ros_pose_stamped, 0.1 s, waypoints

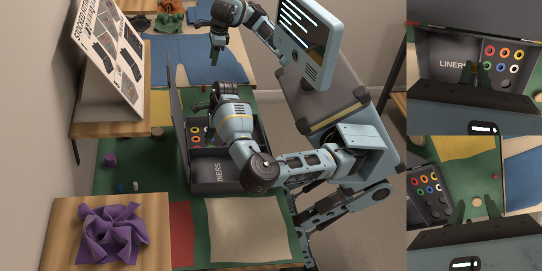R 457 -291 231, 12 0 -99, -1 -100 0, 45. L 511 57 124, 22 -2 -98, -10 -100 0, 15. Base. Camera 678 1140 1126, -10 -73 -67, -99 10 3
right_pose: {position: {x: 0.4566, y: -0.2907, z: 0.2307}, orientation: {x: -0.998, y: 0.003, z: -0.060, w: 0.002}}
right_gripper: {position: 0.0446}
left_pose: {position: {x: 0.5115, y: 0.0571, z: 0.1236}, orientation: {x: 0.993, y: -0.049, z: 0.109, w: 0.003}}
left_gripper: {position: 0.0149}
base: {forward: 0.0000, left: 0.0000, turn_left: 0.000}

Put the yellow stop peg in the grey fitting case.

right_pose: {position: {x: 0.4606, y: -0.3187, z: 0.2036}, orientation: {x: -0.999, y: 0.004, z: -0.052, w: 0.001}}
left_pose: {position: {x: 0.5145, y: 0.0102, z: 0.1238}, orientation: {x: 0.994, y: -0.014, z: 0.109, w: -0.001}}
left_gripper: {position: 0.0106}
base: {forward: 0.0003, left: 0.0004, turn_left: 0.000}
